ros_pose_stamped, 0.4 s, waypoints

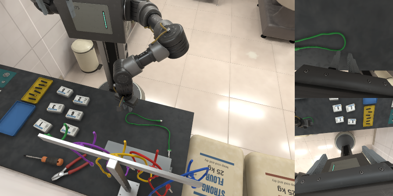R 314 -43 466, 0 0 -100, 0 -100 0, 110. L 492 252 55, 0 0 -100, -36 -93 0, 23. Base. Camera 953 410 879, -55 -6 -83, -14 99 2
right_pose: {position: {x: 0.3141, y: -0.0428, z: 0.4659}, orientation: {x: 1.000, y: 0.000, z: 0.000, w: 0.000}}
right_gripper: {position: 0.1100}
left_pose: {position: {x: 0.4919, y: 0.2521, z: 0.0551}, orientation: {x: -0.984, y: 0.181, z: 0.000, w: 0.000}}
left_gripper: {position: 0.0232}
base: {forward: 0.0000, left: 0.0000, turn_left: 0.000}

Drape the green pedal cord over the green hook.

right_pose: {position: {x: 0.3140, y: -0.0420, z: 0.4660}, orientation: {x: 1.000, y: 0.000, z: 0.000, w: 0.000}}
left_pose: {position: {x: 0.4980, y: 0.2504, z: 0.0472}, orientation: {x: -0.984, y: 0.181, z: -0.001, w: 0.000}}
